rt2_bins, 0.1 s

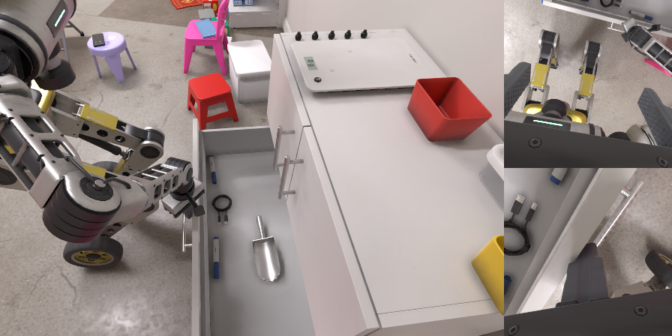R 330 -250 154, -1 0 -100, -71 -70 1, 0. L 337 -53 800, 0 0 -100, 0 -100 0, 110. Camera 446 -702 942, 9 61 -79, 99 -12 3

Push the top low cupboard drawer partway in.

0 129 128 128 128 128 128 255 128 128 128 128 128 128 0
